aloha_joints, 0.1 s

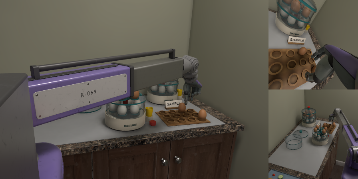R joints 63 92 259 11 -57 -17, 473 -730 112, 0 1 -100, 66 -75 0, 53, tips 15 13 122, 24 81 123, 6 81 123, -9 31 78, -18 32 70. Torso joints 698. Base. Camera -388 -167 440, 92 -29 -27, -29 -96 3
[1.097, 1.609, 0.259, 0.187, -0.991, -0.304, 0.57, 0.015, 0.013, 0.122, 0.024, 0.081, 0.123, 0.006, 0.081, 0.123, -0.009, 0.031, 0.078, -0.018, 0.032, 0.070, 0.698, 0.000, 0.000, 0.000]

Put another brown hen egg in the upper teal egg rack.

[1.124, 1.582, 0.287, 0.113, -0.943, -0.196, 0.57, 0.015, 0.013, 0.122, 0.024, 0.082, 0.123, 0.006, 0.081, 0.123, -0.009, 0.031, 0.077, -0.018, 0.033, 0.071, 0.698, 0.000, 0.000, 0.000]
